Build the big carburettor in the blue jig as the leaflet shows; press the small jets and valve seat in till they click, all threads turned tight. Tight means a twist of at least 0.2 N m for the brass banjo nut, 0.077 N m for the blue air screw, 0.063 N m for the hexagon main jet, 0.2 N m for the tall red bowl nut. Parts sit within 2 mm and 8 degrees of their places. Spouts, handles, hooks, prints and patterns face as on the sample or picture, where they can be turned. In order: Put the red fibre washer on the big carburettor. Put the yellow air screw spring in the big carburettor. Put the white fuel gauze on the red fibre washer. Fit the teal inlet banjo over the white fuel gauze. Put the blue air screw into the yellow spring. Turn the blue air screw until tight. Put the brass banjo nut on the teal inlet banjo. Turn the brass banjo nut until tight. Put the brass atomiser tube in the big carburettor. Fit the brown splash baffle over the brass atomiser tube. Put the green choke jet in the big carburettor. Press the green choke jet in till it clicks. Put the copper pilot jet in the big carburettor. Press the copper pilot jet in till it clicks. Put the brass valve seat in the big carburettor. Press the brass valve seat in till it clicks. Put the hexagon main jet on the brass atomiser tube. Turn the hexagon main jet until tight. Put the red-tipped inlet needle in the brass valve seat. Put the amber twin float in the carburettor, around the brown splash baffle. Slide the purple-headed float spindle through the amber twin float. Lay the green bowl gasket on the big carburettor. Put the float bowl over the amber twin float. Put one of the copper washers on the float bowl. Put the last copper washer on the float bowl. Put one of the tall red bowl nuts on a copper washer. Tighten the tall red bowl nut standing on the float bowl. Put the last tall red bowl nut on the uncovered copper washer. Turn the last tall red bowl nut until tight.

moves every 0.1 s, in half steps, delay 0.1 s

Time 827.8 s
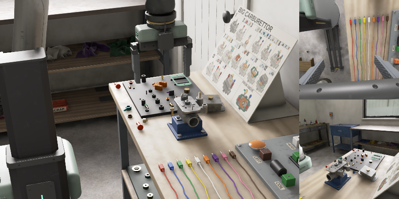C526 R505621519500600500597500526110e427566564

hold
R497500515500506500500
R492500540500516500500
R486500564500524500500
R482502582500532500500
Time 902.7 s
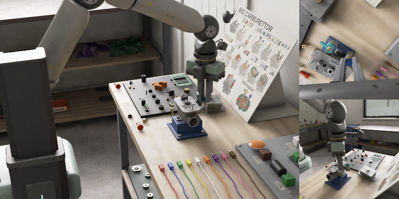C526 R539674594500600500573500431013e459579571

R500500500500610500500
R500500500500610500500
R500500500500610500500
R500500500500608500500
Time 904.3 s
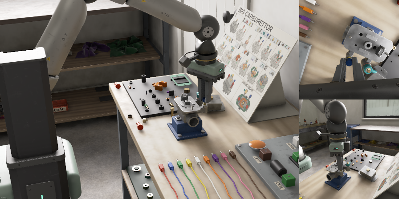C526 R539674594500600500431500572013e456579588

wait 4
R500496500
hold
hold
R500496500500494500510
R500496500500484500509
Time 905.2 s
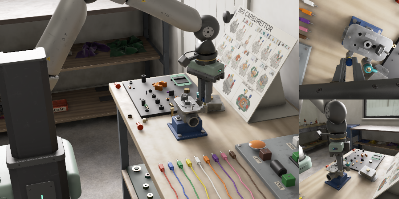C526 R539674594500600500432500573013e456579588

R500496500500448500500
R500500500500410500500
R500502500500392500500
R499502498500390500500
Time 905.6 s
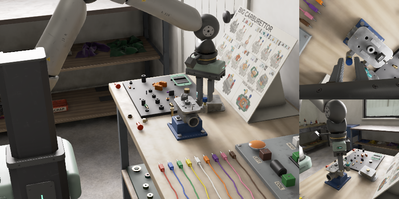C526 R539673595500600500409500542022e456579586

R500500500500390500500e507498474
R500500500500390500500
R500500500500390500500
R498500501500390500500
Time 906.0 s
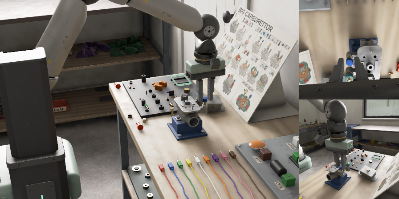C526 R539673594500600500408500460022e457578581

R500500500500392500500
R500500500500392500500e506500477
R500502500500390500500
R500500500500390500500
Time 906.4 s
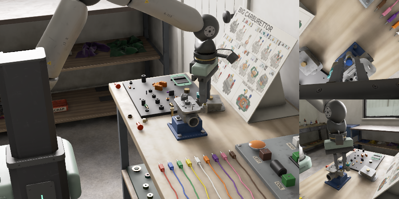C526 R538673595500600500467500406022e457578577

R500500500500390500500
R500500500500390500500
R500500500500390500500e507502476
R500500500500390500500
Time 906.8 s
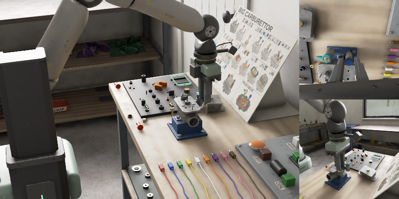C526 R538673595500600500557500418022e459578571

R502500499500390500500
R500500500500390500500
R500500500500390500500
R500500500500390500500e507506474
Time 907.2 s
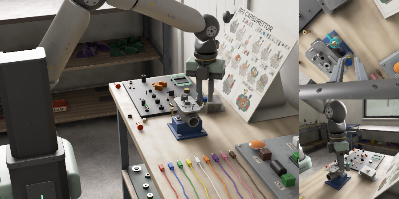C526 R539673594500600500597500477022e460579568

R500502500500390500500
R499500498500390500500
R500500500500390500500
R500500500500390500500e509508470
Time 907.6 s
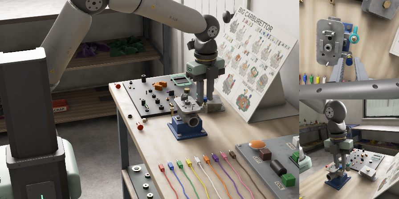C526 R538673594500600500582500557022e461580562

R500500500500390500500
R500500500502392499500
R499500503502392499500
R500500500500398500500
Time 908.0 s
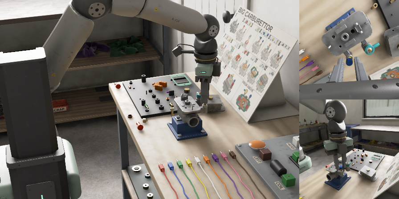C526 R539673595500600500512500599022e463582556

R500500500500436500500
R500500500500478500500
R500500500
hold
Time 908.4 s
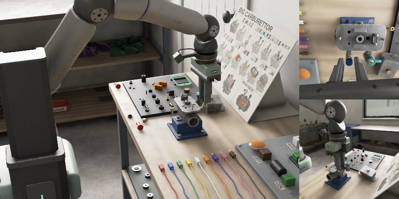C526 R538673594500600500464500593022e464583553

hold
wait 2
R500502500
hold
hold
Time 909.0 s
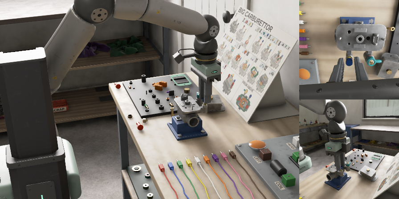C526 R539674594500600500464500593022e464583553

hold
R500500500500506500493e502502495
R500500500500518500500
R500500500500554500500
R500500500500590500494
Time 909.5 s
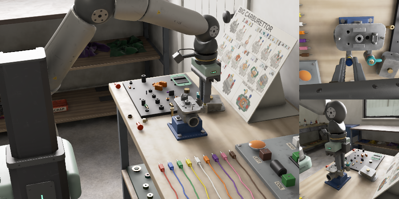C526 R539674594500600500470500595015e465583553

R500500500500606500500
R500500500500608500500
R500500500500610500500
R500500500500610500495e493494522
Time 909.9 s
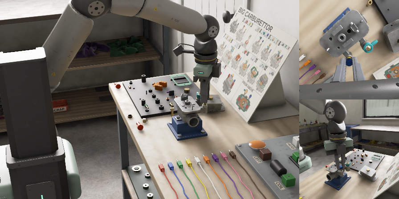C526 R539674594500600500543500590013e462581559

R500500500500610500500
R500500500500610500500
R500500500500610500500
R500500500500610500500
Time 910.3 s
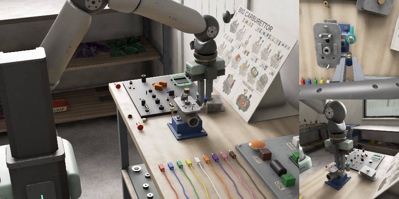C526 R539674594500600500596500529013e461580564

R500500500500610500500
R500500500500608500500e498498517
R500500500500608500500
R500500500500610500500
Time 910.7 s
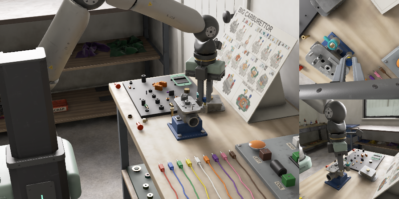C526 R539674594500600500586500448013e459579569

R500500500500610500500
R500500500500610500500
R500500500501610502500e497500515
R500500500500610500500
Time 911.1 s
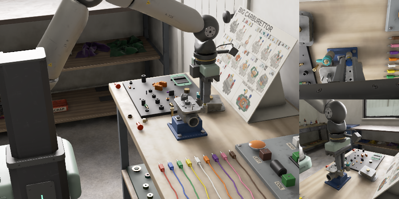C526 R539674594500600500519500402013e458578575

R500500500500610500500
R500500500500610500500
R500500500500610500500
R500500500500610500500e497500515
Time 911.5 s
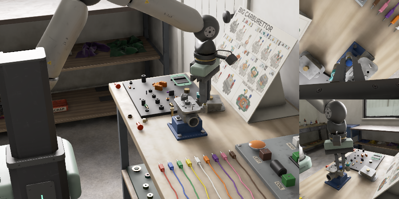C526 R539674594500600500440500420013e457578579

R500498500500610500500
R500498500500610500500
R500498500500610500500
R500498500500610500500
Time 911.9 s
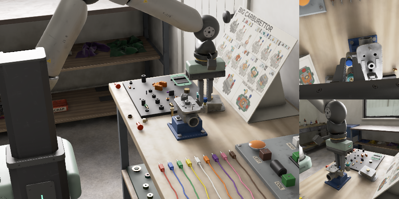C526 R539674594500600500400500491013e457579583

R500498500500610500500e496502518
R500498500500604500500
R500498500500566500500
R500500500500524500504
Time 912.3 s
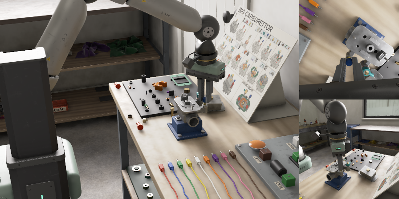C526 R539674594500600500429500570013e456579588

hold
hold
hold
hold
R500500500500496500510
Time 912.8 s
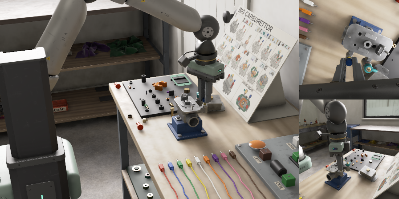C526 R539674595500600500432500573013e456579588

R500500500500484500509
R498500501500446500500
R500500500500410500500
R499500498500394500500
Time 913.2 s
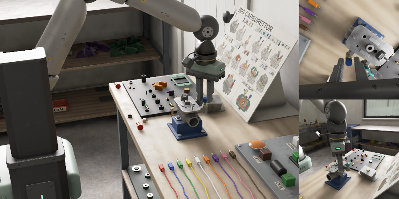C526 R538674595500600500414500551022e456579587

R500500500500390500500e506498472
R500500500500390500500
R502498499500390500500
R501498502500390500500
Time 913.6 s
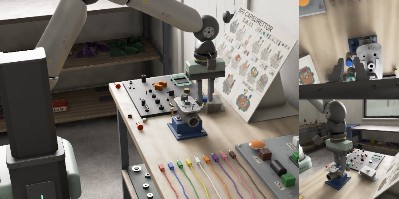C526 R538674594500600500404500471022e456578582

R500500500500390500500
R500502500500390500500
R500500500500390500500e507500476
R500500500500390500500
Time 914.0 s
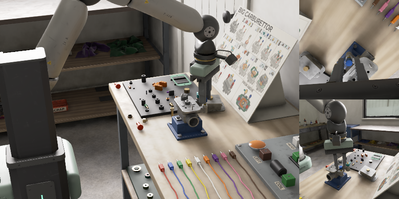C526 R538674595500600500457500410022e457578578

R499500498500390500500
R498502501500390500500
R500500500500390500500
R500500500500390500500e507504476
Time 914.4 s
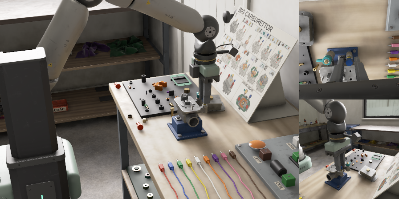C526 R538674594500600500538500408022e458578574

R500500500500390500500
R502500499500390500500
R501500502500390500500
R500500500500390500500
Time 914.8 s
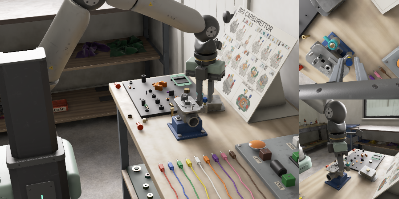C526 R539674595500600500594500467022e460579569

R500500500500390500500e507504471
R500500500500390500500
R499500498500392500500
R498500501500390500500
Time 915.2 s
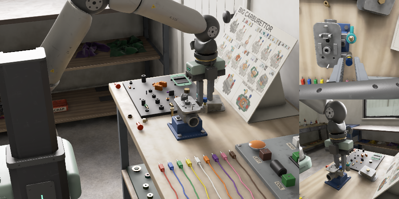C526 R539674594500600500588500548022e461580563

R500502500500390500500
R502502499502392499500e509510470
R500500500502390499500
R500500500500390500500
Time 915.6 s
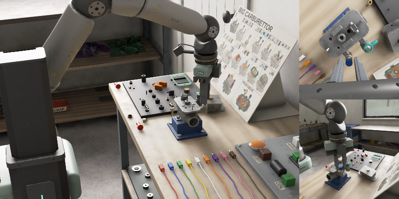C526 R539674594500600500524500597022e463581558

R500500500500398500500
R500500500500438500500
R500500500500478500500
hold
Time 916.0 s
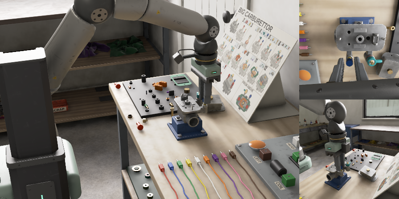C526 R538674594500600500465500594022e464583553

hold
R500500500500502500493
R500500500500512500500e501500497
R500500500500550500500
R500500500500586500494
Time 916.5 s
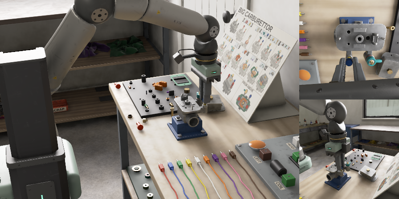C526 R539674594500600500473500596015e464583554

R500500500500604500500
R500500500500608500500
R500500500500608500500
R500500500500608500495e493494522
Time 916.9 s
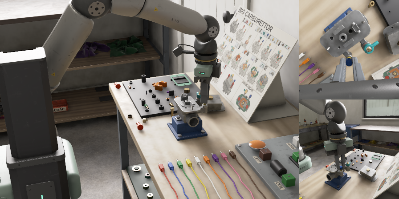C526 R538674594500600500538500592014e463581559

R500500500500608500500
R500500500500608500500
R500498500498608501500
R500496500498608501500
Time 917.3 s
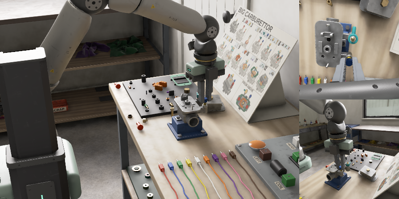C526 R539674594500600501594500535014e461580564

R500494500500608500500e493496517
R500494500500608500500
R500494500500608500500
R500494500500608500500
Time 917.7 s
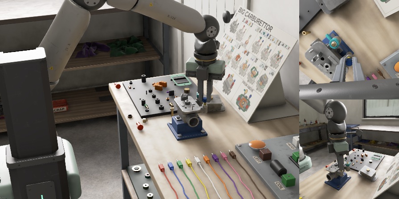C526 R539674594500600500590500456013e460579569

R500494500500608500500
R500496500500608500500
R500496500500608500500e494498514
R500496500500602500500
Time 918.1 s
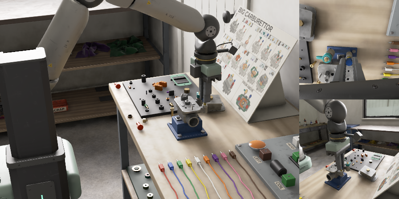C526 R539673594500600500530500405014e458578574

R500496500500564500500
hold
hold
hold
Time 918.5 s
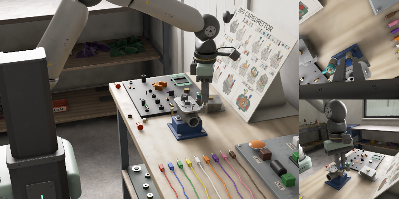C526 R539673594500600500482500402013e458578576

R498498501500500500510
R498498501500500500509
hold
hold
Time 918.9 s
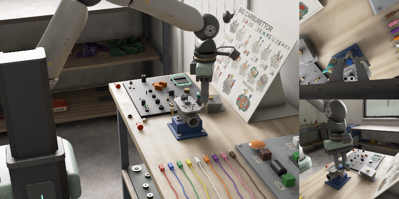C526 R538673595500600500482500402022e458578576

hold
hold
R500486500
R500470500
R498456510500498500500
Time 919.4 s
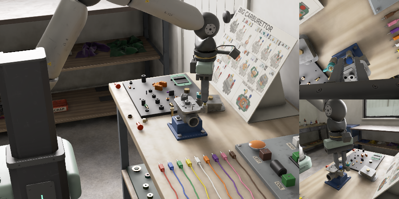C526 R538671595500600500482500402022e457578576

R497452524500496500500
R493470556500496500500
R488496584500494500512
R486520598500492500500
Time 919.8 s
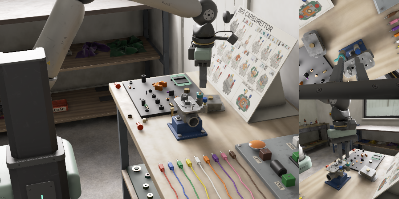C526 R537663603500600500485500401023e455577578

R487534595500494500500e519514531
R488542592500494500500e523518531
R488544592500494500500
R486542593500492500500
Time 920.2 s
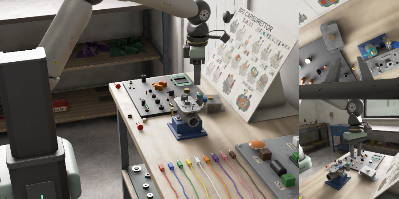C526 R534671624500600500490500400034e458580585

R488542592500492500500
R488542592502494499500
R485542592502494499500
R488542588500494500500
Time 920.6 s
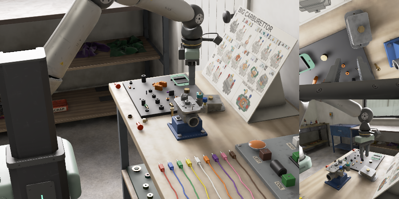C526 R532680645500600500495500400034e463586595

R489542581500494500500
R491538564
R494532544502496499500
R497528524
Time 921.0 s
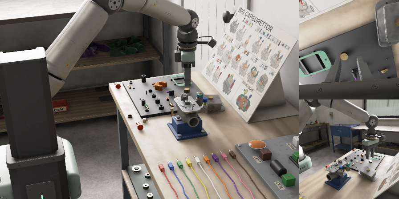C526 R529689661500600500499500400034e466594606

R500522509
R501512502
Re504502495
hold
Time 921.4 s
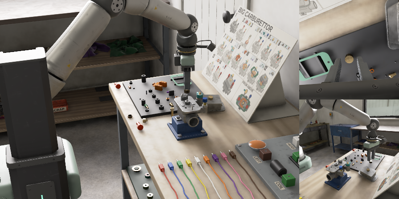C526 R529693663500600500500500400034e468596608

R499500498
hold
R500512500
R500524500
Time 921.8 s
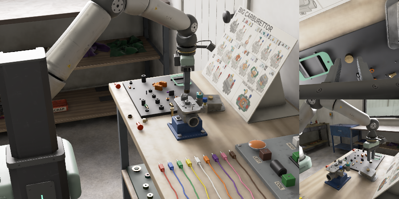C526 R529693663500600500500500400034e468596607

R500524500
R502514499
R500506500
hold
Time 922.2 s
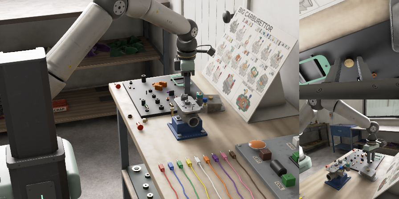C526 R529697663500600500500500400034e469598608

R500500500
R500500500500500500496
hold
R500500500500500500496
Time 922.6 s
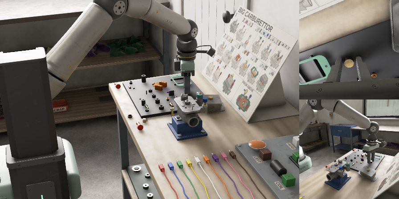C526 R529697663500600500500500400030e469598608

hold
R500500500500500500496
hold
R500500500500500500496
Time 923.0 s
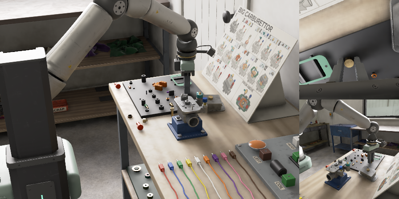C526 R529697663500600500500500400022e469598608

hold
R500500500500500500496
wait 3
R500490500
R501478497500498500500
R502464490500492500500
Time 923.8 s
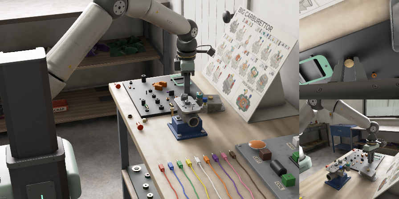C526 R529697663500600500500500400019e469598608

R502456478500488500500
R504450452500484500500
R508446430500480500500
R511448415500478500500
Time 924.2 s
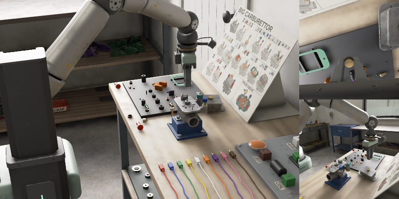C526 R530688657500600500509500400019e467593603

R512454408498476501500e485464438
R510458404498476501500
R512460403500476500500
R510460404500476500500
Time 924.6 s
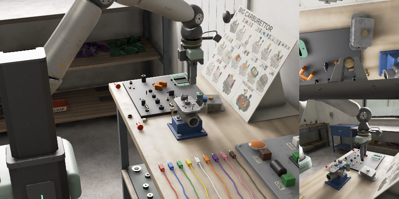C526 R532677637500600500526500403019e463584590

R512462403498478501500
R511466410498480501500
R511474422500482500500
R507484440500486500500
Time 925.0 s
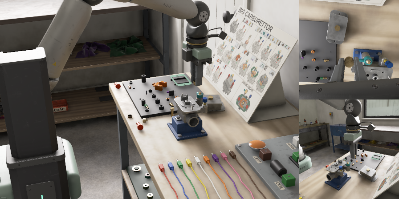C526 R534669617500600500542500409019e458579580

R505496459500490500500
R502508478500494500500
R501514493
R502510499
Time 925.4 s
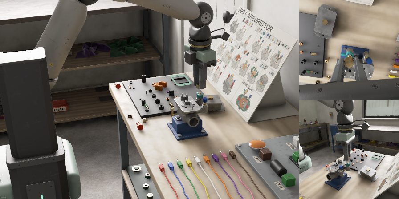C526 R535668607500600500550500413019e456577576

R500504500
hold
hold
R500504500
